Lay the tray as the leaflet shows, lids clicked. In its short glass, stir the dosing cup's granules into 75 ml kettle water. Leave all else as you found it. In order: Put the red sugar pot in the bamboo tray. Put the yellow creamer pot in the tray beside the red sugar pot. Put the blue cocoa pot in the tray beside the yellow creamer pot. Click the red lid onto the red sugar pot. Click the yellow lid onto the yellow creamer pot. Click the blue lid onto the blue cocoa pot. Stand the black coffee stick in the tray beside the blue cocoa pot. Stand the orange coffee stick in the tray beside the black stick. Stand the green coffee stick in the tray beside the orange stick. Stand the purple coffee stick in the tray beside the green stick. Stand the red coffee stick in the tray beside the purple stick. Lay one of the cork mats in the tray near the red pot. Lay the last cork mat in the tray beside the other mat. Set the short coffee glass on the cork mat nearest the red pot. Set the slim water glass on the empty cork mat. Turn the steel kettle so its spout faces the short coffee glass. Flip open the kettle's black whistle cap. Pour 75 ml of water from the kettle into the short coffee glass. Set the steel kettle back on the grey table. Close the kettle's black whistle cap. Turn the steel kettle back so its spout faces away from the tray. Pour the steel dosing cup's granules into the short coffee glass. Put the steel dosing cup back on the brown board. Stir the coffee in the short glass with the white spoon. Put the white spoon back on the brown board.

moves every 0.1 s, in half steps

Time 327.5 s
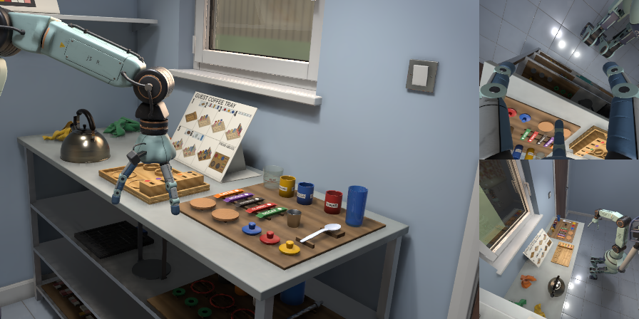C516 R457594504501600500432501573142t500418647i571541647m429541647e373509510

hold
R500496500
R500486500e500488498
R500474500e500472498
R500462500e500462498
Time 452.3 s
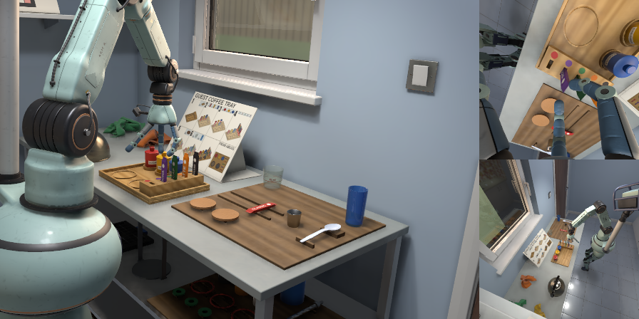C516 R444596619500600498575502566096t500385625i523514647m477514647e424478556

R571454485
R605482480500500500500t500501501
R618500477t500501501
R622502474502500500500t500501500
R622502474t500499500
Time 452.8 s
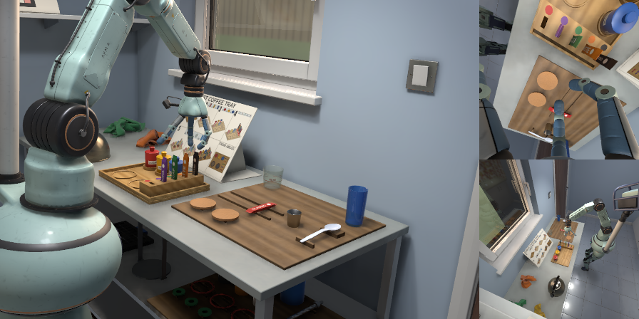C516 R471590613499600498575502566096t500386626i523514647m477514647e433479553

R620504474
R620512474t500499499
R618522475
R612536477502500498500
R606550478
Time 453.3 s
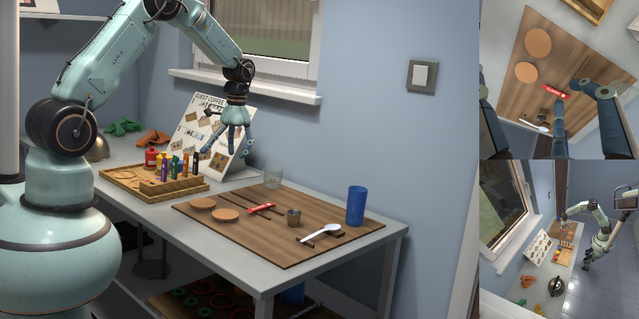C516 R503594606499600499575501566097t500385624i523514647m477514647e450488554

R600566478
R597576481
R591578483
R583576484502498498500
R549548489
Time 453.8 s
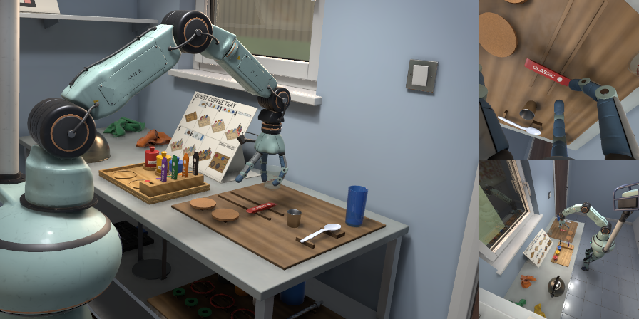C516 R529614600499600500575501566097t500385624i523514647m477514647e469507557

R518518496
hold
hold
hold
hold
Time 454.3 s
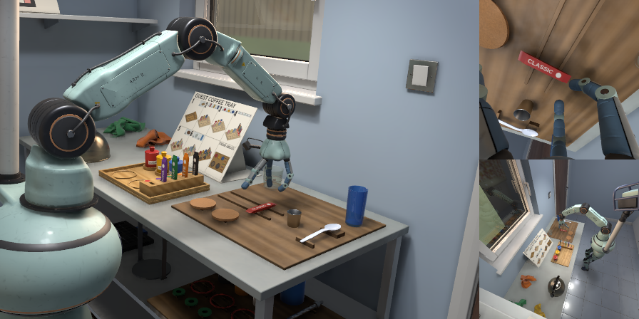C516 R532616600500600500575500567097t500385624i523514647m477514647e470509558

R494532503500498500500
R490560505500496500500
R492558505
R496536502
R498528498
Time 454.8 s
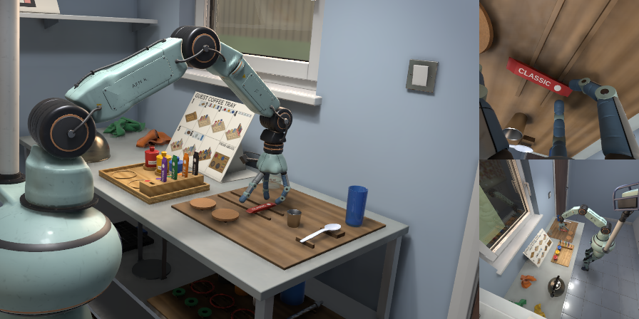C516 R530627601500600500573500568097t500385624i523514647m477514647e472514560

R500526498
R500516500
hold
hold
hold
Ri494496500m507496500
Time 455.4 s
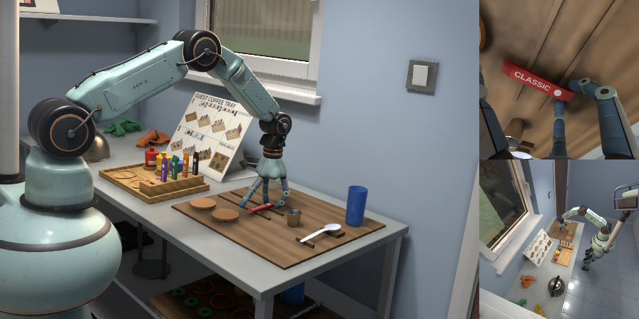C516 R530630601500600500573500568097t500385624i523514647m477514647e473516560

hold
hold
hold
Ri497499500m503499499
Ri495498499m504498498
Ri494498498m504498497
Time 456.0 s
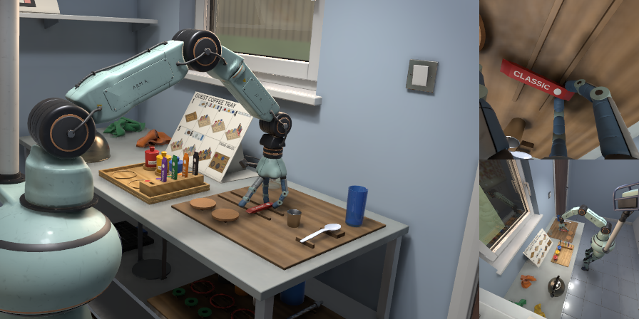C516 R530630601500600500573500568088t500385624i518510647m483510647e473516560

Ri494498497m505498497
Ri493499497
Ri494500497m506500498
hold
hold
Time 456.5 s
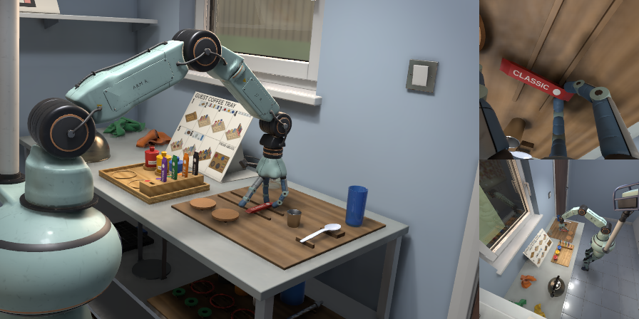C516 R530630601500600500573500568086t500385624i516509646m483509646e473516560

R498480498495500507500t500501501i500500501m501500500
R496458496491500511500
R491444493489500511500
R485440485489500511500t500501501m501500500
R478442478489500513500
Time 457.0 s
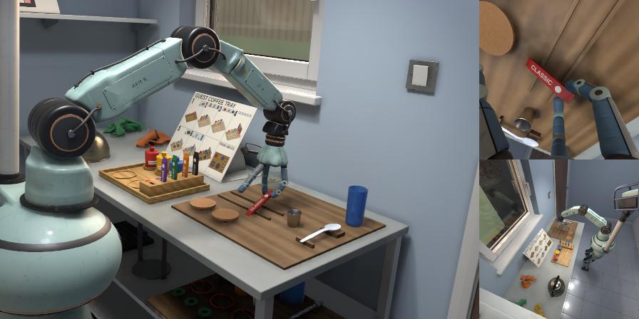C516 R528619599492599493573511567087t500386625i518509647m483509646e472513560

R473448472489500513500
R471458473489500511500
R469466473491500509500
R471472475493500509500
R478474478493500509500
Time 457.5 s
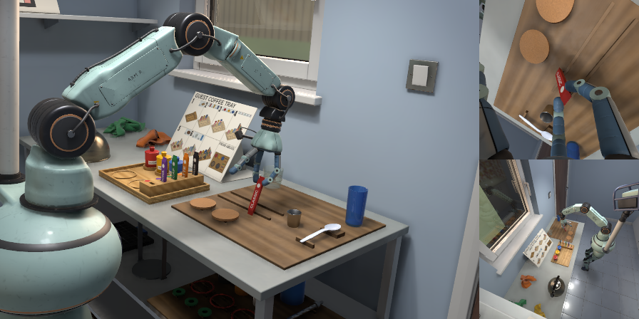C516 R520608591483597484571523566087t500386626i517509647m482509647e468506557

R487470485495500507500
R491468493496500504500
R496478496
hold
hold
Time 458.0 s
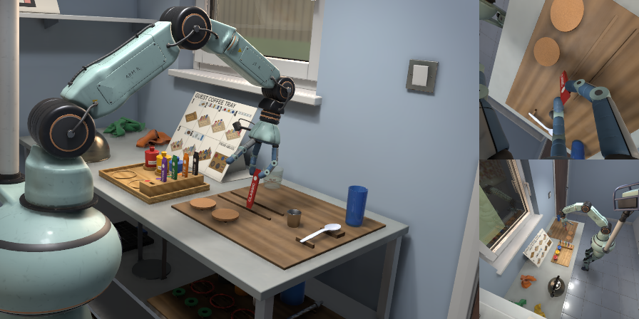C516 R517602589480596482571527565087t500386626i518509647m482509647e467503556

hold
R461470494502500498500t500498498
R424438485506500495500
R406420479507500493500
R408426479505500493500
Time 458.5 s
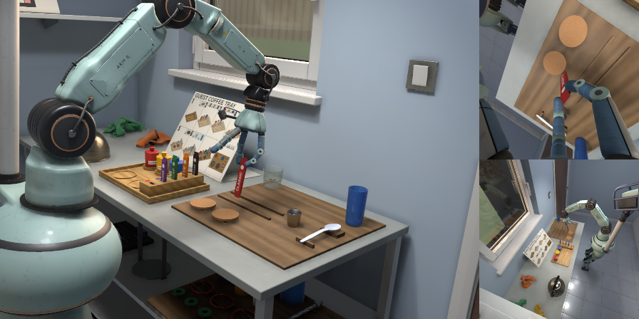C516 R507593587482597484571524566088t500384624i518509647m482509647e455488550

R408432485506500495500
R405438491506502495500
R396452500506502495500
R387468511506500495500
R388488525506500495500
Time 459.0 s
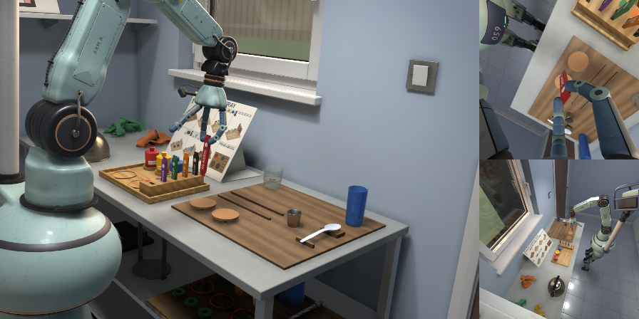C516 R477577585489599491573514567088t500384624i518509647m482509647e431472537

R391502537508502495500
R394516548508502495500
R403528556506500495500
R414538565508500495500
R418546570508500495500
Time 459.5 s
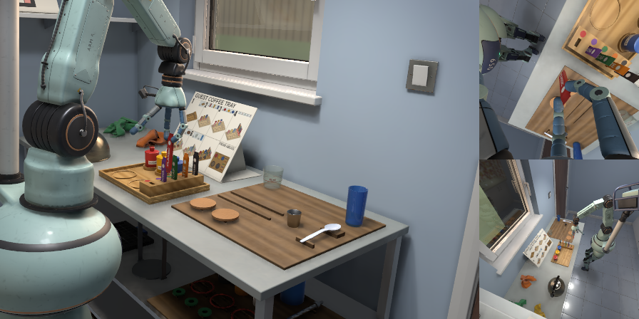C516 R449582598495600497574506567088t500384624i518509647m482509647e421470537

R421550574508502495500
R426548569508502495500
R454530545506500497500
R484510518
hold
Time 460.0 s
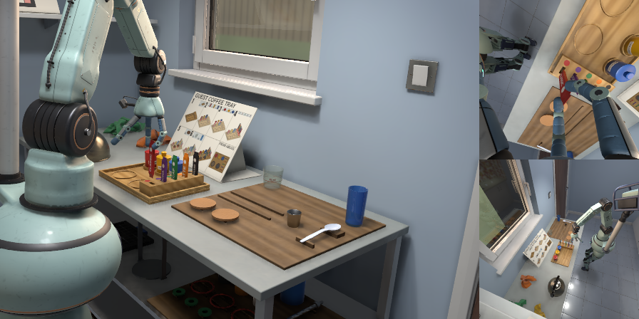C516 R435591612499600501574500567088t500384624i518509647m482509647e419473547

hold
hold
R500502500
R503504494506500503500
R511510485515500511500
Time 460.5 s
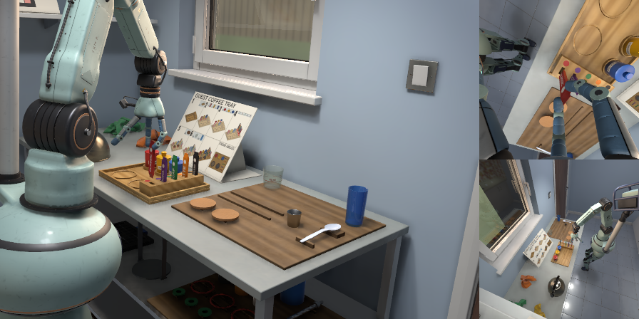C516 R435591612498600502574500567088t500384624i518509647m482509647e419473546

R516514478521500514500
R518516478524500516500
R514516483517500512500
R507514491
R502512498502500500500
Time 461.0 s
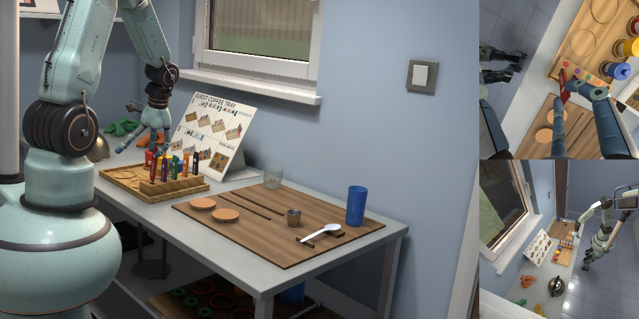C516 R439596608487597519575497567088t500384624i518509647m482509647e423471542

R504508496
R500506500496500496500
R489506511487500489500
R482508522480500482500
R478510524478500480500
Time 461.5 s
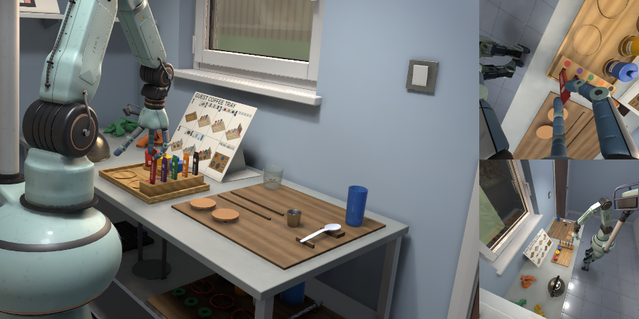C516 R437598609494599511574497567088t500384624i518509647m482509647e421473546

R484508520485500485500
hold
hold
R500500500500500500500
hold
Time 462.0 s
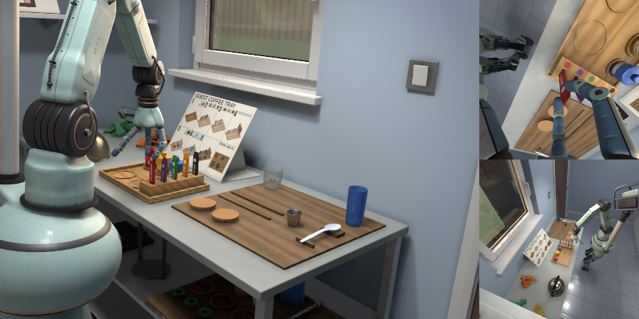C516 R435599612501600504574497567088t500384624i518509647m482509647e420474550

R500500500
R500508498
R500520500
R500530502
R500534502
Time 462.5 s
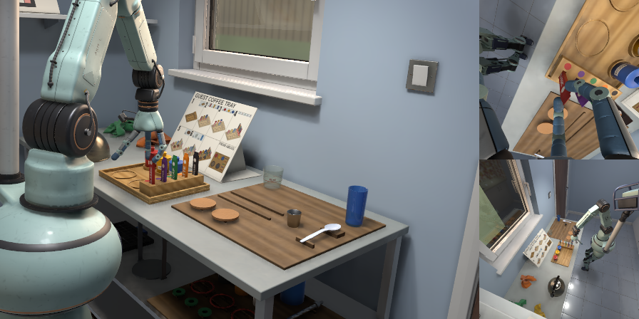C516 R435603612501600504574497567088t500384624i518509647m482509647e421476553

R500526500
R500512500
hold
hold
hold
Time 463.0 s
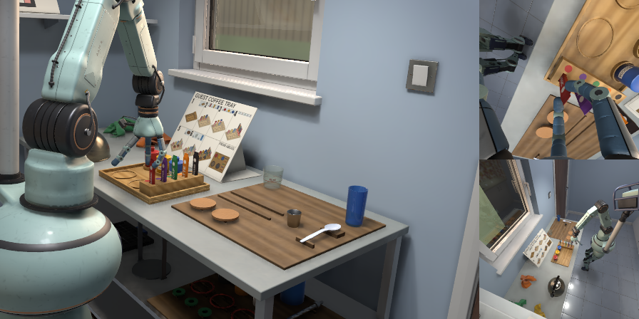C516 R435606612501600504574497567088t500384624i518509647m482509647e421477555

Ri508505500m492505500
Ri509505499m491505499
Ri509505499m491505499
Ri502502500m498502500
Ri499500500m502500501
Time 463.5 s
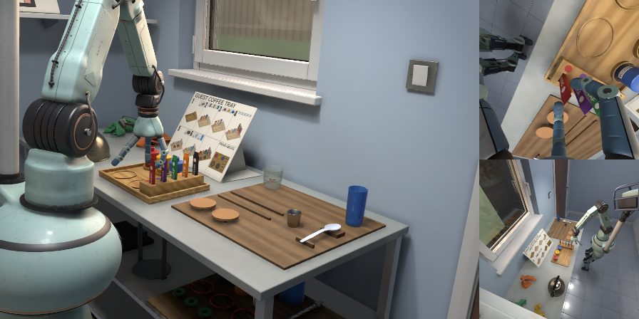C516 R435606612501600504574497567101t500384624i526514647m474514646e421477555

Ri497499500
hold
hold
hold
R500474500t500525518i525515500m475514500
R500448498500502500500t500555523
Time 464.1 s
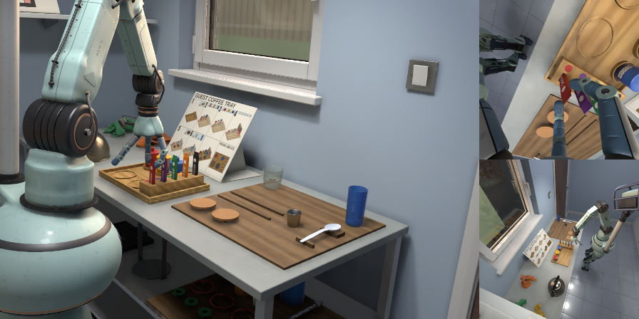C516 R435604612501600504574497567101t500389629i528516647m472516647e421476554

R508428495500510500500t500551518
R521424488498518500500i509505499m491505499
R553450471498522500500t500513500
R586482454498526500500
R599498446498528500500
